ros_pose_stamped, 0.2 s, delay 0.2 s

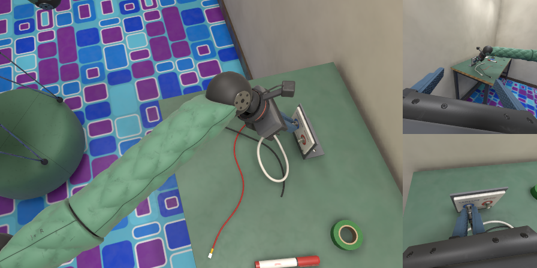R 939 -583 63, 70 -20 -69, -8 -98 21, 11. L 647 -32 251, 55 -83 -7, -82 -52 -22, 110. Base. Camera 650 -826 731, 12 39 -91, 95 -30 0
right_pose: {position: {x: 0.9390, y: -0.5832, z: 0.0632}, orientation: {x: 0.919, y: 0.004, z: 0.379, w: 0.110}}
right_gripper: {position: 0.0107}
left_pose: {position: {x: 0.6468, y: -0.0320, z: 0.2515}, orientation: {x: 0.601, y: -0.418, z: 0.632, w: 0.254}}
left_gripper: {position: 0.1100}
base: {forward: 0.0000, left: 0.0000, turn_left: 0.000}

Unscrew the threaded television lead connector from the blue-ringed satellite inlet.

right_pose: {position: {x: 0.9375, y: -0.5809, z: 0.0622}, orientation: {x: 0.864, y: 0.111, z: 0.342, w: 0.353}}
right_gripper: {position: 0.0076}
left_pose: {position: {x: 0.6465, y: -0.0320, z: 0.2517}, orientation: {x: 0.601, y: -0.418, z: 0.632, w: 0.254}}
base: {forward: -0.0001, left: 0.0000, turn_left: 0.000}
